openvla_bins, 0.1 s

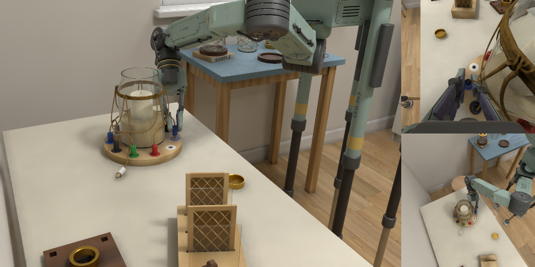R -68 -26 1091, 11 95 -30, -99 7 -14, 13. Base. Camera 522, 2 -90 -44

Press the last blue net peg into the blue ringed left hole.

128 129 128 128 133 130 14 128 128 128
